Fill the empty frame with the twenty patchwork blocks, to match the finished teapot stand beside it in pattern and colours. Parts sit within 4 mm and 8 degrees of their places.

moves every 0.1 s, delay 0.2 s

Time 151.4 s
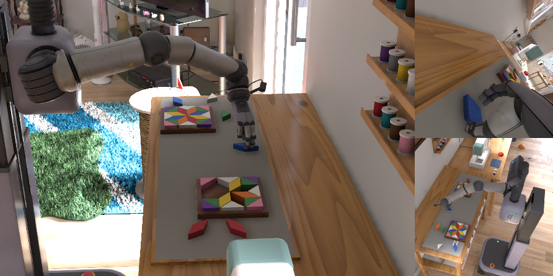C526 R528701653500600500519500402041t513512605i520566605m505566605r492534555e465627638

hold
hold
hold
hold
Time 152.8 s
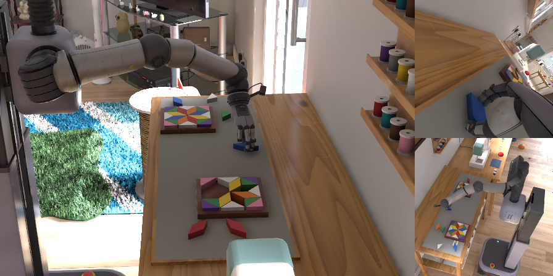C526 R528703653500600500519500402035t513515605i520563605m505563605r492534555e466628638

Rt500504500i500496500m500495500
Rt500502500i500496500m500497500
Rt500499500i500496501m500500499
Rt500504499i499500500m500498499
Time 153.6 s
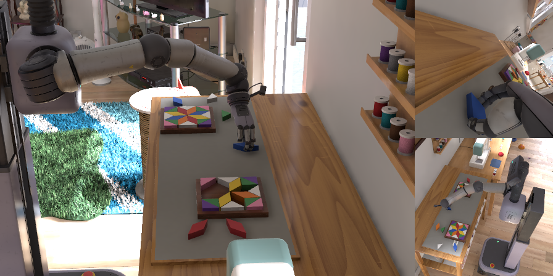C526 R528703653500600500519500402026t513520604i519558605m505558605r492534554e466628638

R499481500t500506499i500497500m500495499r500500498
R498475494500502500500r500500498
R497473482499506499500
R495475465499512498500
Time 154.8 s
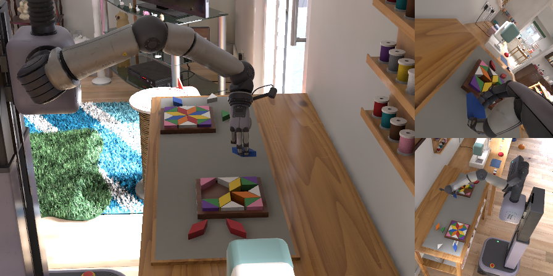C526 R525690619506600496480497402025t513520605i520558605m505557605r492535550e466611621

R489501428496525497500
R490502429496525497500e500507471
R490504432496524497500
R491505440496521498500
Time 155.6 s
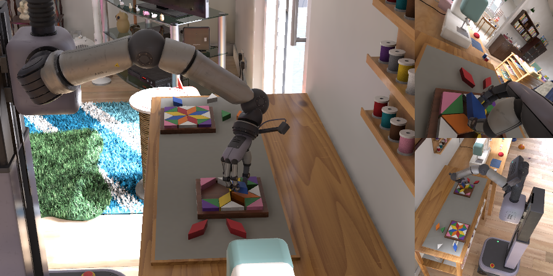C526 R520693578507599485435493424025t513520605i520558605m505557605r492535550e466614601

hold
hold
hold
R499504501
R498508503500499500500
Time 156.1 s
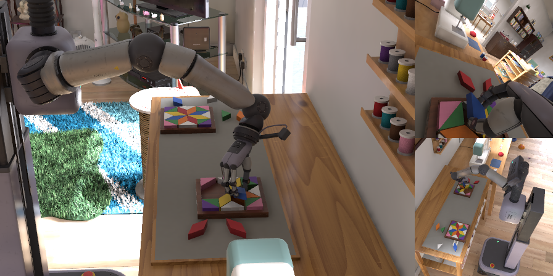C526 R519694575507598484433493427025t513520605i520558605m505557605r492535550e466616600

R497508506
R496506508501499501500
R496502507502500501500
R497501504504500502500
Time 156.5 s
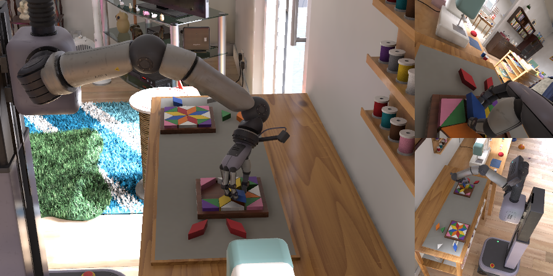C526 R519696575507598484433493426025t513520605i520558605m505557605r492535550e466617600

R499501500508500504500
R501503498512500505500
R501503497512500505500
R501503497511500504500
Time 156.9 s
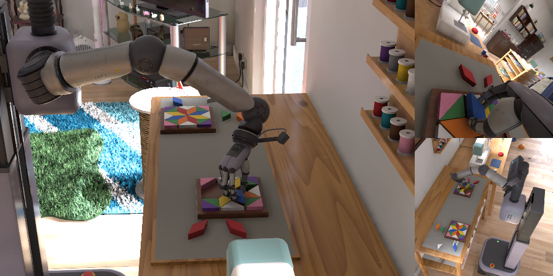C526 R518697576504599489433494426025t513520605i520558605m505557605r492535550e467617599

R500502498507500503500
hold
R499500501
hold
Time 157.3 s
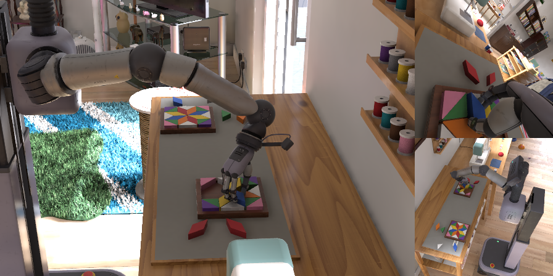C526 R519698576500600500433500425025t513520605i520558605m505557605r492535550e467621596

hold
Rt500503500i500499500m500498500
Rt500499500i500499500m500499500
Rt500498500i500502500m500501500
R499498501t500497500i500503500m500503500
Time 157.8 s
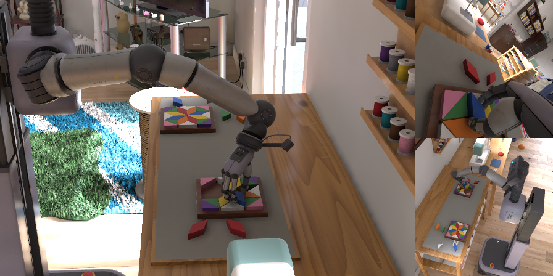C526 R519698576499600501433500425026t513520605i520558606m505558606r492535550e467621596

R499496501t500497500i500505500m500505500
R499494501t500493500i500507500m500509500r500500501
R499490501t500495500m500506500r500499503
R499487499r500499504
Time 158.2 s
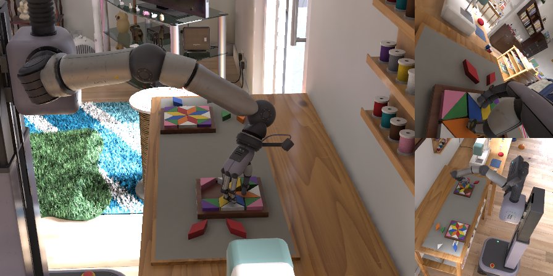C526 R519698576499600501433500425033t513516605i520562606m505561606r492535550e467621596

R499488491500498500500r500499504
R498492481500496500500
R496496466500493500500
R495498455499491500500r500500501
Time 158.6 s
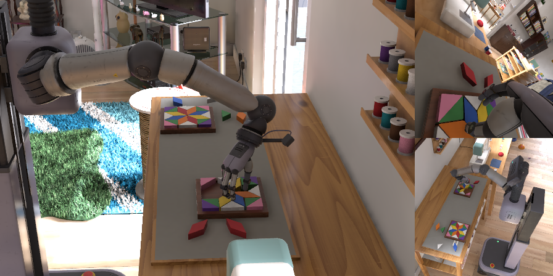C526 R519694575499600501434500425041t512512605i520566606m505566606r492533554e466619595

R495498449499490499500
R495499450499490499500e492498480
R496503458500491499500
R496506469500493500500
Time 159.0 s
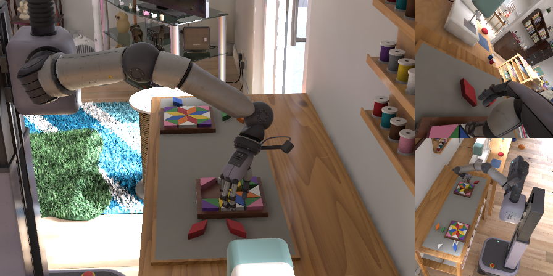C526 R518694561499600500441500419042t513512605i520566605m505566606r492533555e464618589

R498505481
hold
hold
hold
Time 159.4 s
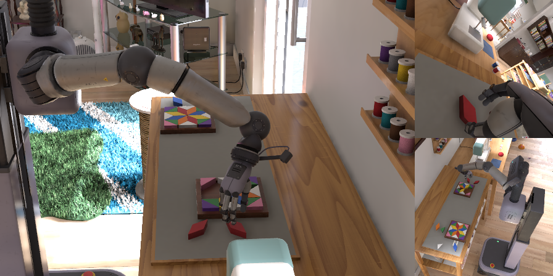C526 R517696551499600500447500415042t513512605i520566606m505566606r492533555e462619585

hold
R499506500
R498513500
R498518500
R499517501
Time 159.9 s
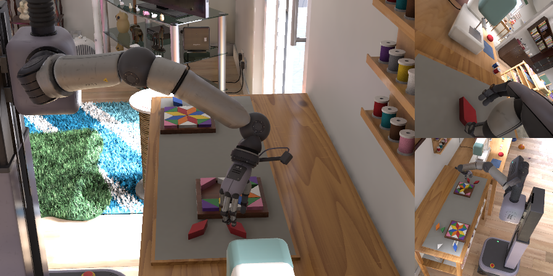C526 R517696550499600500447500415042t513512605i520566606m505566606r492533555e462620585

R499512501
R499507501
hold
hold
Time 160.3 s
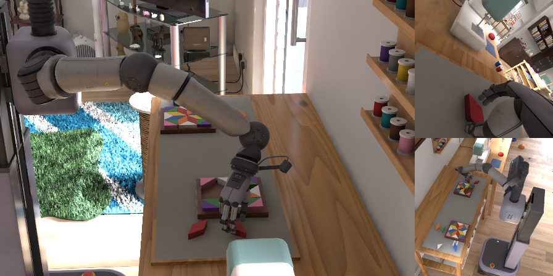C526 R517702550499600500447500415042t513512605i520566605m505566606r492533555e463623585

hold
hold
Rt500505500i500495500m500494500
hold
Rt500505500i500495500m500494500
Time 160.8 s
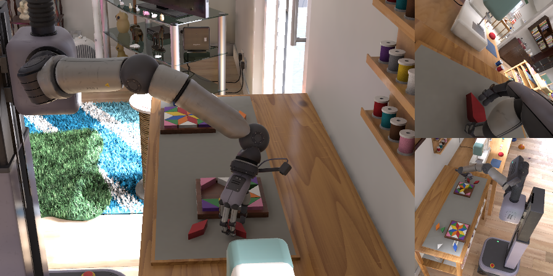C526 R517703550499600500447500415042t513512605i520566606m505566606r492533555e463624585

Rt500505500i500494500m500494500
Rt500505500i500494500m500494500
Rt500505500i500494500m500494500
Rt500500499i500494500m500499500
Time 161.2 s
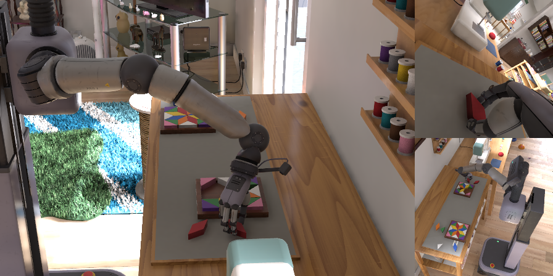C526 R517703550499600500447500415028t513518605i520559606m505558606r492533555e463624585

Rt500505499i500498499m500497498
Rt501508498i500498499m500496498r500500498
Rm500497499
R500497501t501509498i499497499m500497499r500500497
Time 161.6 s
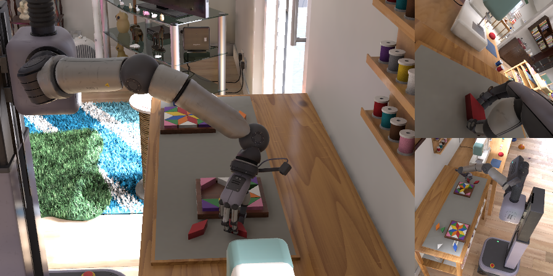C526 R517703550499600500447500415026t512517605i520556606m505556606r492533555e463624585

R499494501t500508499m500496499
R499487501t500507499r500500498
R499480501
R499476504499497500500r500501498
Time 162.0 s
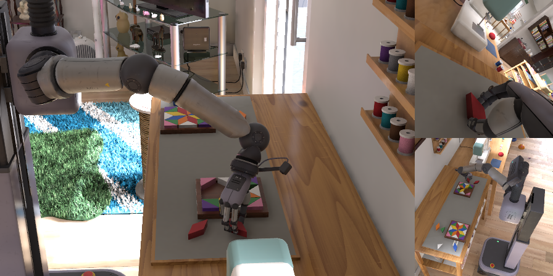C526 R517702550500600500447500415025t513519604i520557605m505556606r492533552e463623585

R500475510499491500500
R502479516498485499500
R503484521498480498500
R503490524498477498500r499501499
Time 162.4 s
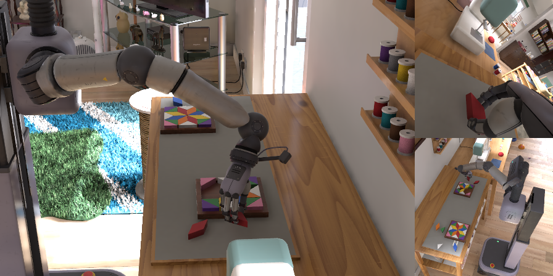C526 R517695552500600500452499413025t513519604i520557605m505556606r492534550e462618584

R503493525498476498500e493474509
R504495526498475497500
R504496525498475497500
R503497525499475497500
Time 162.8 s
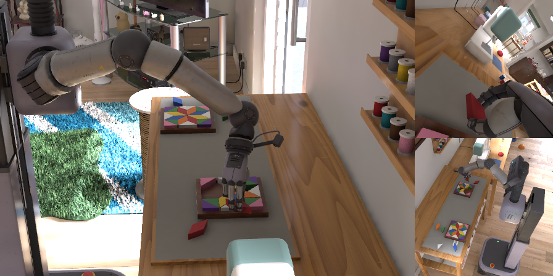C526 R519692559502600497474498404025t513519605i520557605m505556606r491535549e459610586

R503497525499476497500
R503498525499476497500
R504498525499476497500
R504498525499475497500
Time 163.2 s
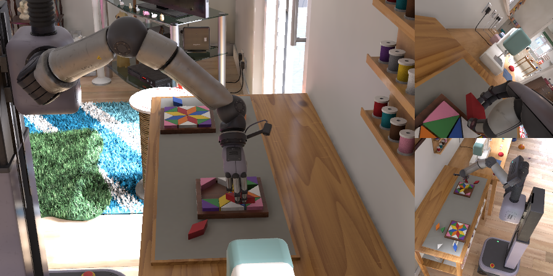C526 R520692566506600497500497400025t513519604i520556605m505556606r491535549e457603588

R504499525499475497500
R504499525500475497500
R503500525500475497500
R503500525500476496500
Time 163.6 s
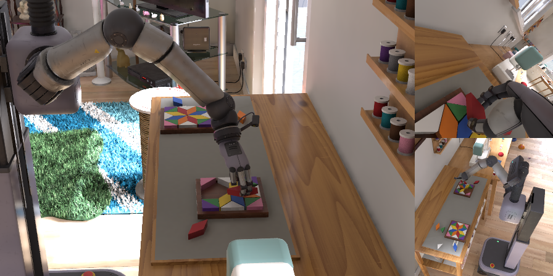C526 R522691574510599498526495404025t513519604i520556605m505556606r491535549e455599590

R503501524501476496500
R504502524501475497500
R504502524501475497500
R503503523501477497500
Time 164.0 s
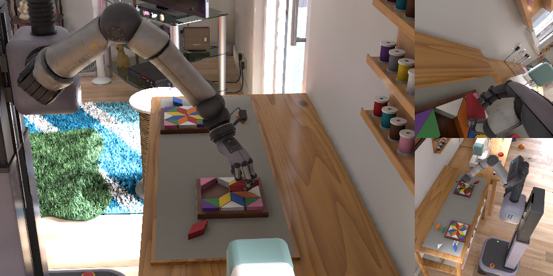C526 R523692581514599501550494414025t513519604i520556605m505556606r491535549e453596591

R503503520501480497500
R502503516501486498500
hold
R500501505500496500500
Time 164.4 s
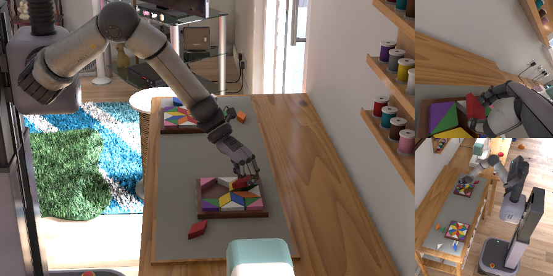C526 R524693588516599506569493428025t513519604i520556605m505556606r491535549e452595590

hold
R499499501
hold
hold
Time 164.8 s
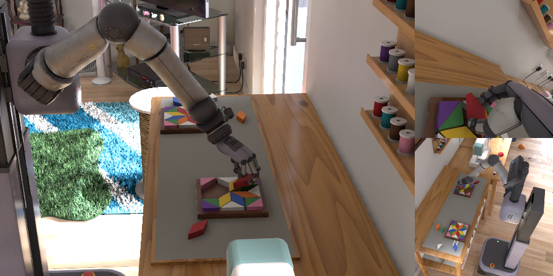C526 R525694589516599507573493432025t513519604i520556605m505556606r491535549e452596590

R499504501
R498508501
R495508500
R493505499
R493502499499500501500
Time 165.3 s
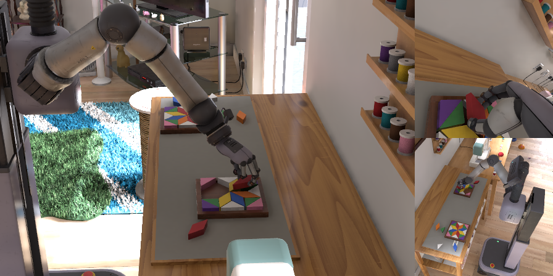C526 R524695589516599507573493432025t513519604i520556605m505556606r491535549e453596590

R496501499498500504500
R500502500496500508500
R503503502495500512500
R504503503494500512500e511503525
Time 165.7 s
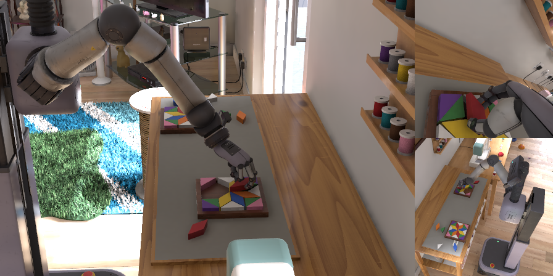C526 R523696589514599506573494432025t513519604i520556605m505556606r491535549e453596589

R503503503495500510500e509504519
hold
R500501502
hold
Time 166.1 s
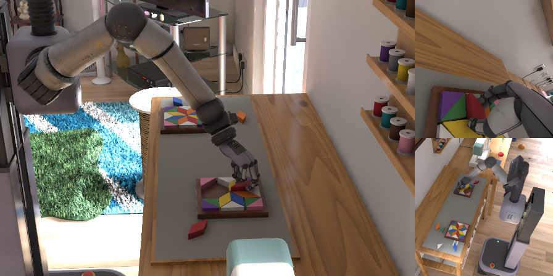C526 R524697589502600500574499432025t513519604i520556605m505556606r491535549e456597596

R500500501500500501500
hold
hold
R499499501
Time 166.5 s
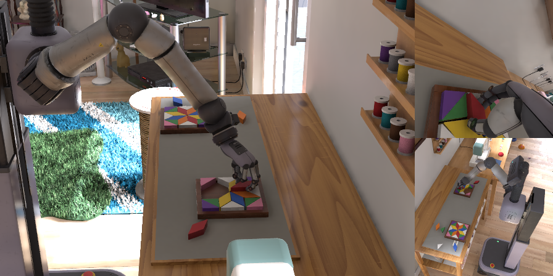C526 R524698589500600499574500432025t513519604i520556605m505556606r491535549e456598597

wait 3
Rt500504500i500499500m500498500
Rt499500500i500499500m500499500
Rt500499500i500502500m500502500
R499498501t500497500i500503500m500503500
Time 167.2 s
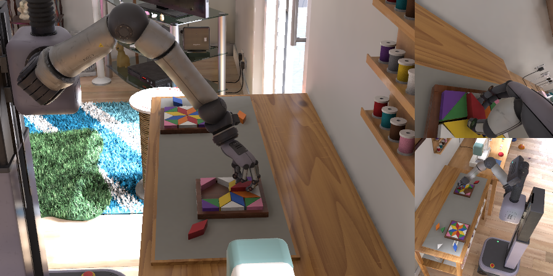C526 R524698589500600500574500432025t513518605i520557605m505556606r491535549e456598597

R499497501t500497500i500505500m500505500
R500494501t500496500i500505500m500508500r500499502
R500490501t500499500i500504500m500505500r500499504
R499485501
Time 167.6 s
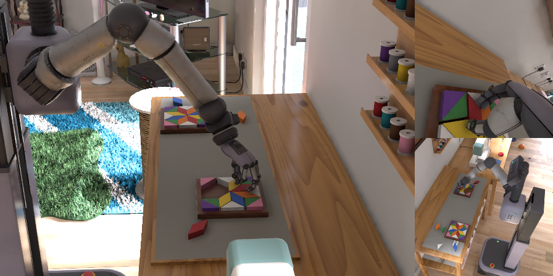C526 R523698589500600500574500432031t512516605i520560605m505559606r491535549e456598597

R499482501m500500499r501499504
R499482501
R499486501
Rr500500501
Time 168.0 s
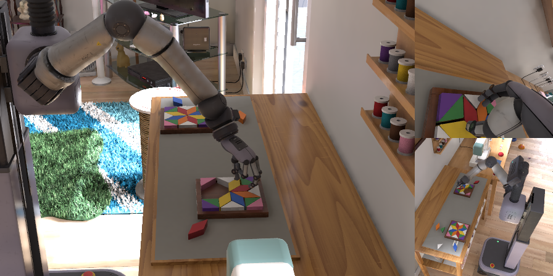C526 R524694589500600500574500432036t512515605i520563605m505564606r491534553e455596596

hold
hold
hold
B500501500
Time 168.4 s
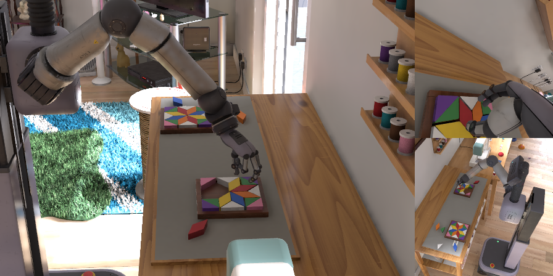C526 R523691589500600499574500432036t512515605i520563605m505564605r492534555e453594596

B500508500
B500521500
B500536500
B500549500
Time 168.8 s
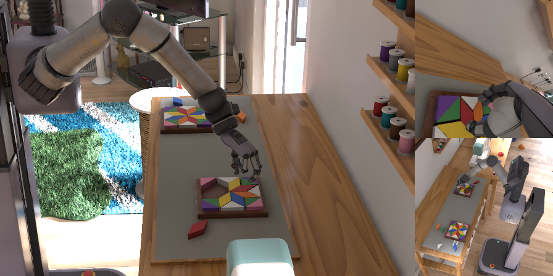C526 R523691590500600500574500432036t512515605i520563605m505564605r492534555e453594597

B499557500
B499561501
B500559501
B500554500
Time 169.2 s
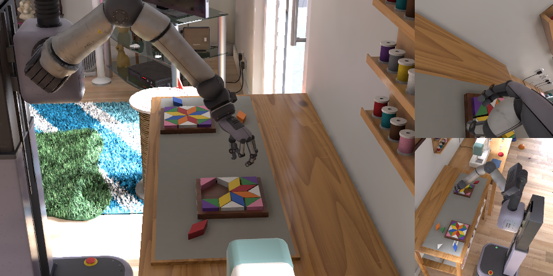C526 R522691613500600499574500432036t512515605i520563605m505564605r492534555e452594616

B500544500
B500531500
B500515500
hold
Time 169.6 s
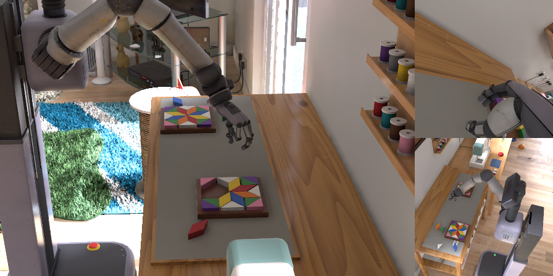C526 R521691634500600499574500432036t512515605i520563605m505564605r492534555e451594638

hold
hold
hold
hold
